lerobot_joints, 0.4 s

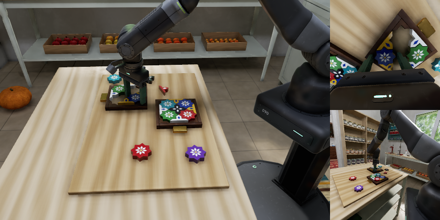R joints 33 59 70 0 51 -51, 530 -390 42, 0 0 -100, 30 -95 0, 70. Torso joints 466. Base. Camera 839 334 566, -42 -68 -60, -86 51 1
{"j1.pos": 33.2, "j2.pos": 58.6, "j3.pos": 69.8, "j4.pos": -0.3, "j5.pos": 50.9, "j6.pos": -50.7, "grip.pos": 63, "t1.pos": 466.1, "forward.pos": 0.0, "left.pos": 0.0, "turn_left.pos": 0.0}

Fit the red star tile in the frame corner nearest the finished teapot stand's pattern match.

{"j1.pos": 33.2, "j2.pos": 58.1, "j3.pos": 69.9, "j4.pos": -0.3, "j5.pos": 51.2, "j6.pos": -50.7, "grip.pos": 63, "t1.pos": 466.3, "forward.pos": -0.2, "left.pos": -0.1, "turn_left.pos": 0.0}
